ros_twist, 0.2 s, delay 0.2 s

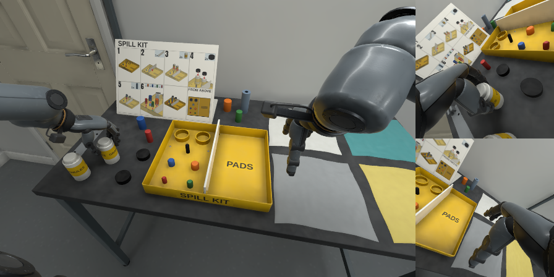R 465 -60 214, 0 0 -100, 100 0 0, 96, tips 17 -13 122, 29 106 123, 6 107 125, -18 107 121. L 458 469 66, 1 -1 -100, -93 37 -1, 42, tips 17 -18 124, 26 -76 125, 6 -77 125, -15 -71 121. Base. Head 17 43. Camera 129 25 521, 69 22 -69, 30 -95 0

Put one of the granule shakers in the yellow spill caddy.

right_twist: {linear: {x: 0.000, y: 0.000, z: 0.000}, angular: {x: 0.00, y: 0.00, z: 0.00}}
right_gripper: {position: 0.096}
right_thumb: {thumb_x: 0.000, thumb_y: 0.000, thumb_z: 0.000}
right_index: {index_x: 0.000, index_y: 0.000, index_z: 0.000}
right_middle: {middle_x: 0.000, middle_y: 0.000, middle_z: 0.000}
right_ring: {ring_x: 0.000, ring_y: 0.000, ring_z: 0.000}
left_twist: {linear: {x: 0.000, y: 0.000, z: 0.013}, angular: {x: 0.00, y: 0.00, z: 0.00}}
left_gripper: {position: 0.027}
left_thumb: {thumb_x: 0.000, thumb_y: 0.000, thumb_z: 0.000}
left_index: {index_x: 0.000, index_y: 0.000, index_z: 0.000}
left_middle: {middle_x: 0.000, middle_y: 0.000, middle_z: 0.000}
left_ring: {ring_x: 0.000, ring_y: 0.000, ring_z: 0.000}
cmd_vel: {linear: {x: 0.000, y: 0.000}, angular: {z: 0.00}}
head: {pan: 0.00, tilt: 0.00}
